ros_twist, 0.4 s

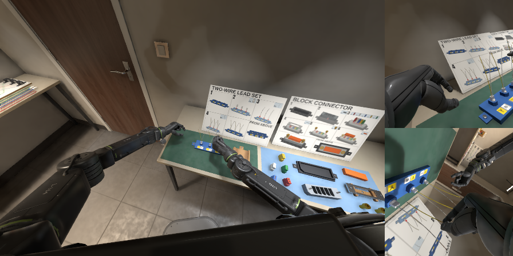R 500 -194 133, 92 -32 -22, 34 94 2, 0, tips 13 32 105, 14 43 106, 5 37 61, -9 34 54, -18 33 49. L 593 -3 97, 3 -69 -73, -73 48 -48, 8, tips 13 -24 105, 13 -54 105, 5 -37 62, -8 -34 55, -18 -33 50. Base. Camera 129 -9 696, 63 -7 -77, -11 -99 0

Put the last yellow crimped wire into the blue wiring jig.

right_twist: {linear: {x: 0.006, y: -0.005, z: -0.002}, angular: {x: 0.00, y: 0.00, z: 0.00}}
right_gripper: {position: 0.000}
right_thumb: {thumb_x: 0.000, thumb_y: 0.000, thumb_z: 0.000}
right_index: {index_x: 0.000, index_y: 0.000, index_z: 0.000}
right_middle: {middle_x: 0.000, middle_y: 0.000, middle_z: 0.000}
right_ring: {ring_x: 0.000, ring_y: 0.000, ring_z: 0.000}
right_little: {little_x: 0.000, little_y: 0.000, little_z: 0.000}
left_twist: {linear: {x: 0.000, y: 0.000, z: 0.000}, angular: {x: 0.00, y: 0.00, z: 0.00}}
left_gripper: {position: 0.009}
left_thumb: {thumb_x: 0.000, thumb_y: 0.000, thumb_z: 0.000}
left_index: {index_x: 0.000, index_y: 0.000, index_z: 0.000}
left_middle: {middle_x: 0.000, middle_y: 0.000, middle_z: 0.000}
left_ring: {ring_x: 0.000, ring_y: 0.000, ring_z: 0.000}
left_little: {little_x: 0.000, little_y: 0.000, little_z: 0.000}
cmd_vel: {linear: {x: 0.000, y: 0.000}, angular: {z: 0.000}}
